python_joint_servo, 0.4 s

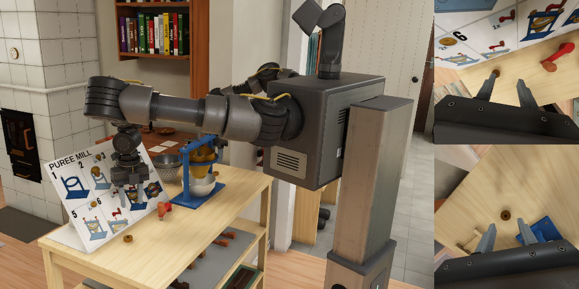R joints 95 3 -128 58 -59 24 -110, 641 -136 80, 0 0 -100, -99 17 0, 46. L joints 108 53 -126 108 -66 3 127, 475 408 119, 0 0 -100, -25 -97 0, 46. Torso joints 810. Base. Camera -494 978 680, 68 -67 -32, -70 -72 1
right.servo_j([1.665, 0.053, -2.235, 1.019, -1.037, 0.414, -1.923])
right.gripper.move(0.046)
left.servo_j([1.882, 0.933, -2.203, 1.884, -1.151, 0.059, 2.221])
left.gripper.move(0.046)
torso.move(0.810)
base.move(0.000, 0.000, 0.000)

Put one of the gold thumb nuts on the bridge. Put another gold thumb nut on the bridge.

right.servo_j([1.646, 0.046, -2.242, 0.998, -1.023, 0.408, -1.927])
left.servo_j([1.745, 1.046, -2.153, 1.858, -1.128, -0.036, 2.121])
torso.move(0.811)
